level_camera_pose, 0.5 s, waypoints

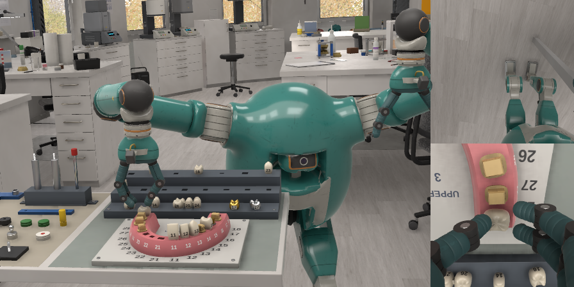R -188 425 1334, -4 100 1, -100 -4 6, 19, tips 0 -19 146, 12 18 147, -12 17 147. L 426 302 1382, 0 100 0, -100 0 -3, 126, tips 0 75 145, 12 -74 147, -12 -74 147. Base. Camera 510, -1 22 97, 100 4 0
R453606583496600501400496506019t500500500i500500500m500500500 L607576595500600500400500497126t500500500i500500500m500500500 B500500500

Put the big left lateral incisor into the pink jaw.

R445601607500600500419500442019i500500499m500500499 L606576596
